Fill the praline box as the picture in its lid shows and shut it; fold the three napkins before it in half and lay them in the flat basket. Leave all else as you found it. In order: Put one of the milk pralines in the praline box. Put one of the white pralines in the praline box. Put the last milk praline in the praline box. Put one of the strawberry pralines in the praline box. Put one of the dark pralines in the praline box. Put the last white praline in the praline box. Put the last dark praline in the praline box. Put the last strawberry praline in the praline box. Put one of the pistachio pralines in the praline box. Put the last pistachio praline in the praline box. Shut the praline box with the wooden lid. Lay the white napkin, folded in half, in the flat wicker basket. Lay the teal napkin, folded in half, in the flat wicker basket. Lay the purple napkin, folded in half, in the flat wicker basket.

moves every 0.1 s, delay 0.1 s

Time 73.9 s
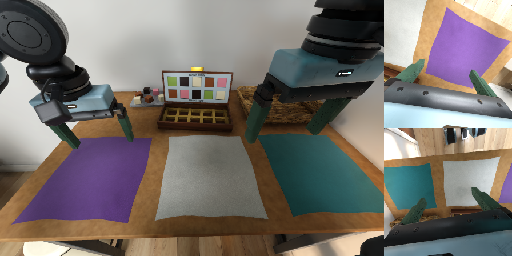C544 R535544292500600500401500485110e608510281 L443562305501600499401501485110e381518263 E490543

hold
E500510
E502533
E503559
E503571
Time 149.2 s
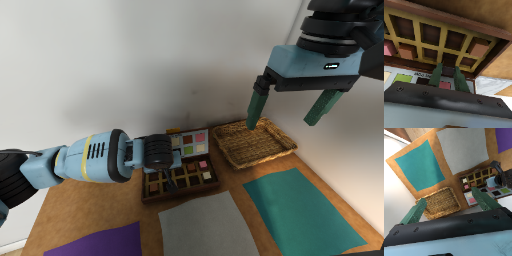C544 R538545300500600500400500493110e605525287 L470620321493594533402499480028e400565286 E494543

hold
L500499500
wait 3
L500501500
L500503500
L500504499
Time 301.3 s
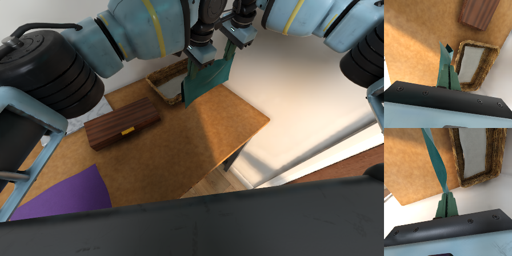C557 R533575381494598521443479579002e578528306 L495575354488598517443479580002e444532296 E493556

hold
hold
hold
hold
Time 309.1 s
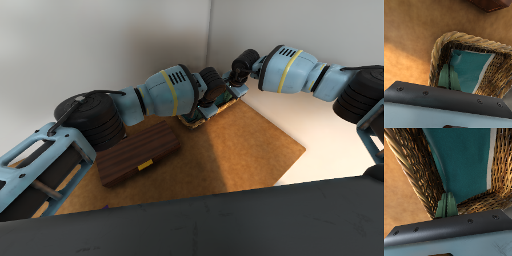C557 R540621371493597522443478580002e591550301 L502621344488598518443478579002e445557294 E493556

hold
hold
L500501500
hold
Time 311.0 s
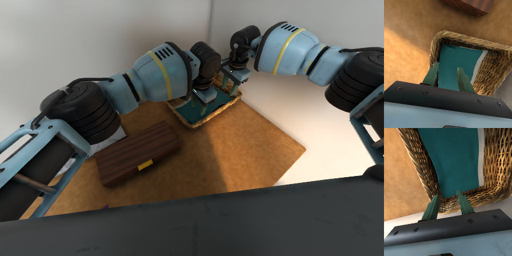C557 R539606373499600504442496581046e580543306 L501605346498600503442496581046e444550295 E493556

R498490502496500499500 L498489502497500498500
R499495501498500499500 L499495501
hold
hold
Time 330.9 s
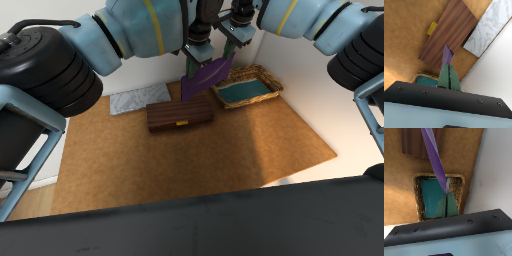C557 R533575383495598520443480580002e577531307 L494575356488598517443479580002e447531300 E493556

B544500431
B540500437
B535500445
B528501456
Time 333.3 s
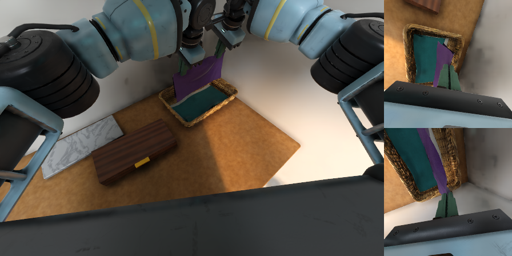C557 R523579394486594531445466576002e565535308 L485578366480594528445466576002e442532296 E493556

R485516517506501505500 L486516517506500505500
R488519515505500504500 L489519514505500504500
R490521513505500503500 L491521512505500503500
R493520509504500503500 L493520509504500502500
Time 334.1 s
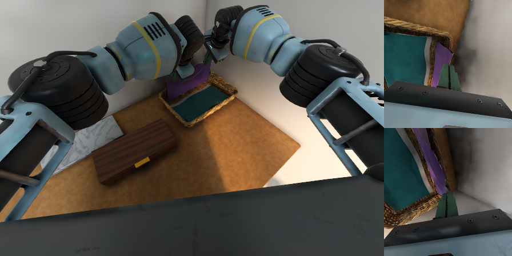C557 R516594402478588542448453572002e562544308 L478593374472588538449453572002e442541296 E493556

R511511486497500498500 L511510486497500498500
R510512486497500498500 L510511487497500498500
R510513487497500498500 L510513486497500498500
R510513487497500498500 L509514487497500498500
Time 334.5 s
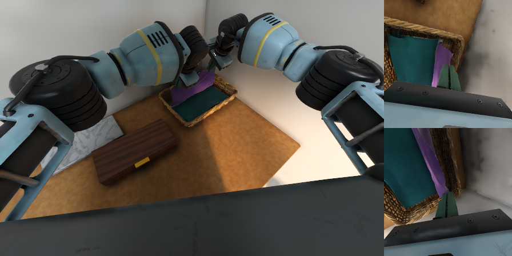C557 R521599395481590539447457573002e571546308 L483598368475590535447457574002e441543296 E493556

R510514487497500498500 L509514487496500497500
R510514488496500498500 L510513488496500497500
R510514488496500497500 L510514488497500498500
R509514487497500497500 L510514487497500498500
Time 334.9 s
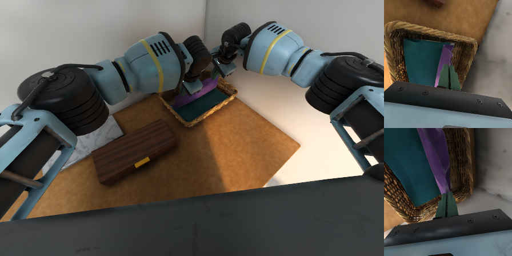C557 R525605390484593534446463576002e576548306 L487604362479593530446464576002e441546296 E493556

R509514487497500498500 L509513488497500498500
R509513488497500498500 L509514488497500498500
R509514489497500498500 L509515488498500498500
R509515489497500498500 L509514489498500498500
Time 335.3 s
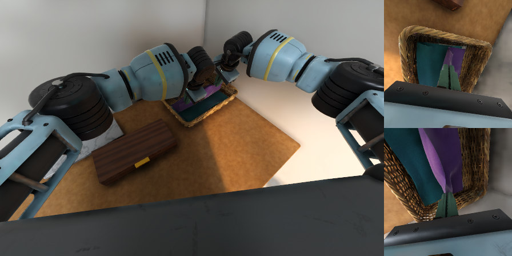C557 R529610385487594530445468577002e579550305 L490610357481595526445468577002e441549296 E493556

R509515489498500498500 L508514489497500498500
R508513490498500498500 L509513489497500498500
R507512490497500498500 L508513490498500498500
R507511491497500499500 L506511491498500498500e501503500
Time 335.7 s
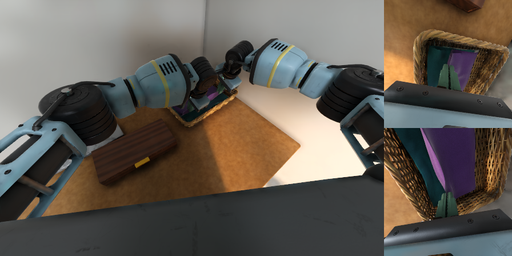C557 R533617379490596526444473578002e583552304 L495617351484596522444473578002e442554295 E493556

R506510493498500499500 L505509493498500498500
R504506494500500500500 L505506494500500500500
R503504495502500501500 L504504495501500501500
R503502496 L503502497502500501500
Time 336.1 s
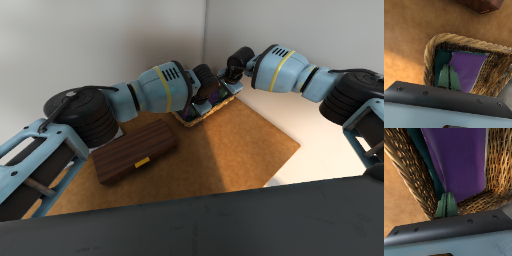C557 R535620376491597524444475579002e586553303 L497620348485597520443475578002e442555295 E493556

R502501498501500501500 L502501498
hold
hold
hold
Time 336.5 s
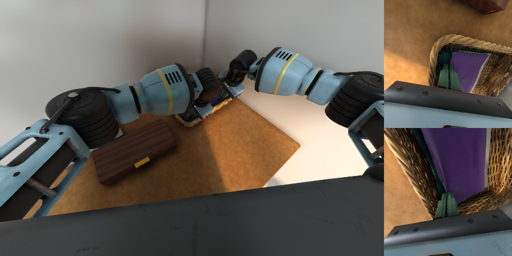C557 R536621375490596526444472578002e588554302 L497621347484596522444473578002e443555295 E493556

hold
hold
L500500499
L500500499500500501500
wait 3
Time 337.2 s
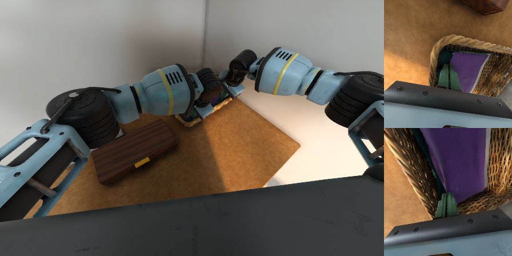C557 R536621375490596526444472578002e588554302 L498621347484596522444472578002e443555295 E493556

R500500500500500500518 L500500500500500500518
hold
hold
hold
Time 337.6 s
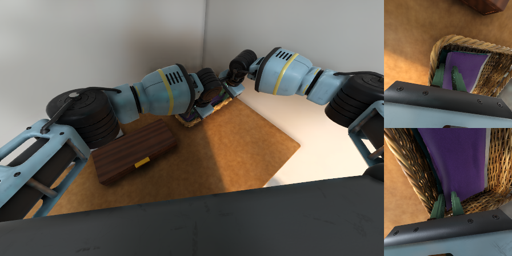C557 R536621375490596526444472578020e588554302 L497621347484596522444472578020e443555295 E493556

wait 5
R500499499 L500499499500500499500
R501497498499500499500 L501497499499500499500
R502494498 L501494499499500499500
R501492499498500499503 L502491498498500499503
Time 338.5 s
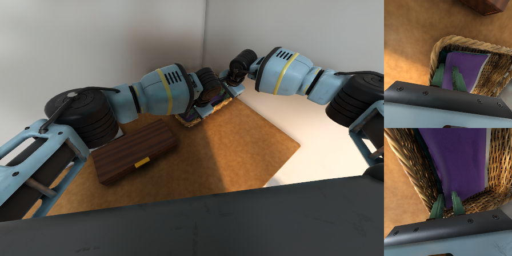C557 R536620375490596526444473578020e589553302 L498620347485596521444474578020e442554295 E493556

R501489499497500498500 L501489498497500498500
R500484499496499498509 L500485499497500497509
R499479500494499497500 L499480501495500496500
R499476501493500497508 L499476501494500496507
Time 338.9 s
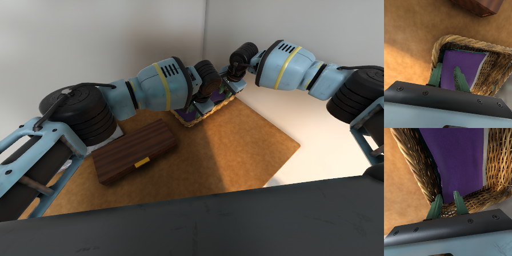C557 R536614374493598521443479579029e586549303 L498614346488598517443479579030e441552296 E493556

R498474502493500497500 L498475501494500496500
R499475501493500497518 L499475501494500496518
R499474500494499497500 L500474500494500496500
R501474499495499497529 L500474499495500497529
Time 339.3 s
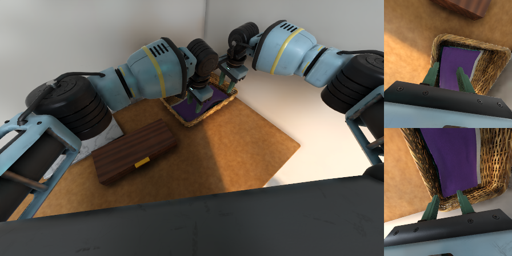C557 R536604375496599511442489581051e581545305 L498604347493599509442489581050e440548296 E493556

R502474498495500498500 L501474499497500497500e499485501
R501474498496500499533 L502475499497500497534e500484501
R501475499496500499500 L501476499497500498500
R500481499497500499516 L501481498497500498517
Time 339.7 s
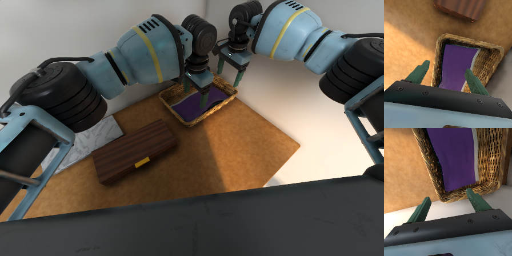C557 R536593374499600504442496581094e577539307 L498592347498600503441496581093e440542297 E493556

R500486500498500499500 L501486499
R501494499 L500493499
R500498500 L500497500
hold
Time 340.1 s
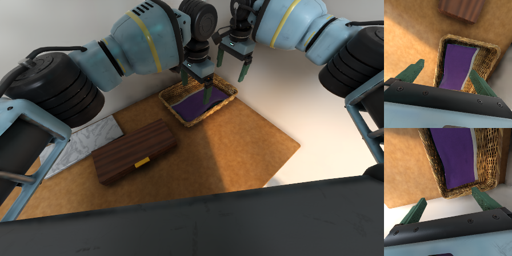C557 R536586374500600500442500581110e574536307 L498586346500600500441500581110e440539297 E493556

R500500500
hold
hold
B496498500
B486494501
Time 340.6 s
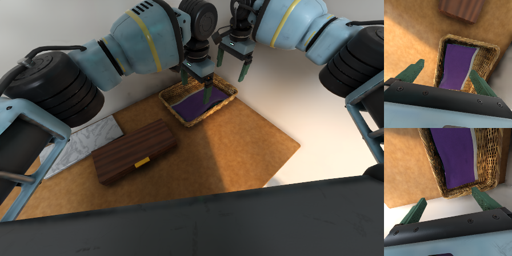C557 R536586374500600500442500581110e574535307 L498585346500600501441500581110e441539296 E493556

B473488503
L502498496500500500500 B461482504
B452478505
B450477505
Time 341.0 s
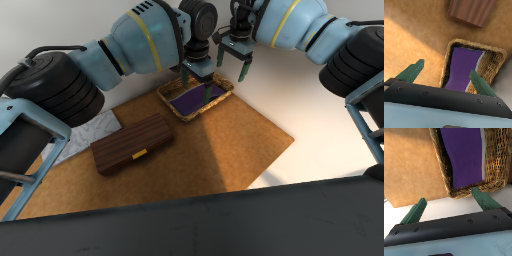C557 R537586374500600500442500581110e576535304 L498586346500600500441500581110e442539293 E493556

L500500500 B453479505
B460482504
B472487503
B486493501
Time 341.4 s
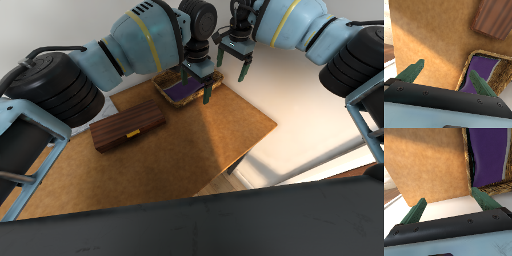C557 R536586374500600500442500581110e574536307 L498585346500600500441500581110e441539296 E493556

hold
hold
hold
hold
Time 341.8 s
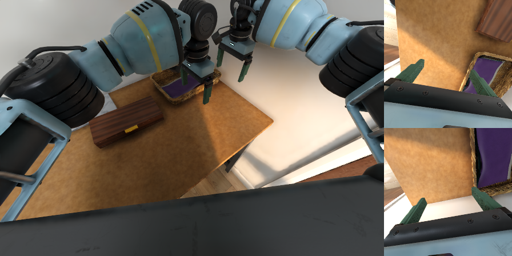C557 R536586374500600500442500581110e574535307 L498586346500600500441500581110e441539296 E493556

hold
hold
hold
hold
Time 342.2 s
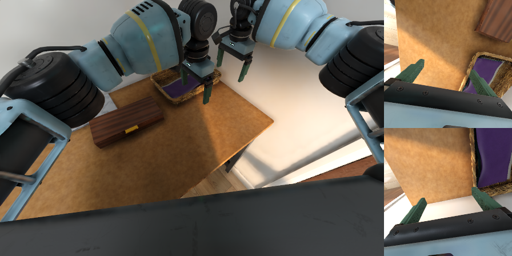C557 R536586374500600500442500581110e574536307 L498586346500600500441500581110e441539297 E493556

hold
hold
hold
hold
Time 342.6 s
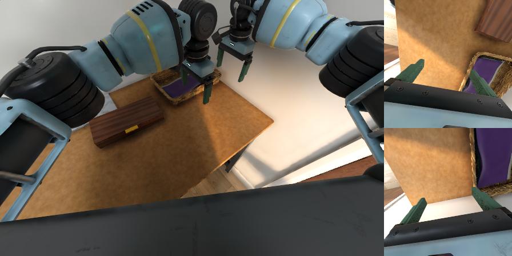C557 R536586374500600500442500581110e574535307 L498586346500600500441500581110e441539297 E493556

hold
hold
hold
hold
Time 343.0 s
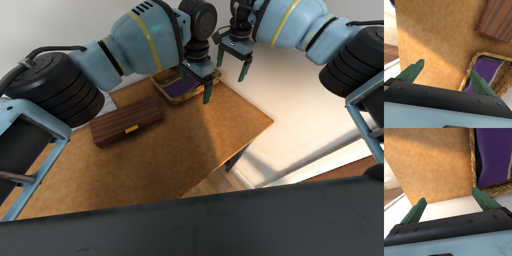C557 R536586374500600500442500581110e574536307 L498586346500600500441500581110e441539297 E493556

hold
hold
hold
hold
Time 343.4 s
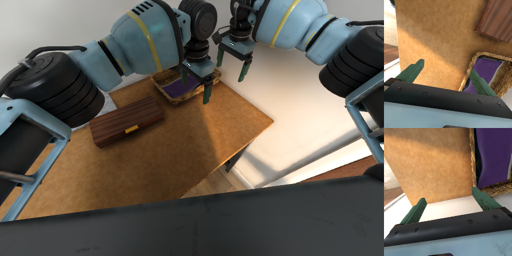C557 R536586374500600500442500581110e574536307 L498586346500600500441500581110e441539297 E493556

done
